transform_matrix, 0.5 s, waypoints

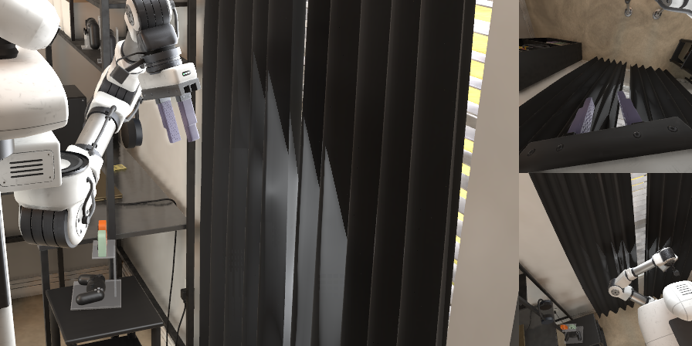R 458 -83 1328, 20 -23 -95, -33 90 -28, 43. Camera 21 -1335 1742, 40 85 -34, 91 -41 4
matrix: -0.923 -0.326 0.202 0.458 -0.368 0.902 -0.226 -0.083 -0.109 -0.283 -0.953 1.328; gripper: 0.043

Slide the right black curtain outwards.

matrix: -0.619 -0.636 0.462 0.521 -0.785 0.475 -0.398 -0.057 0.034 -0.609 -0.793 1.326; gripper: 0.000
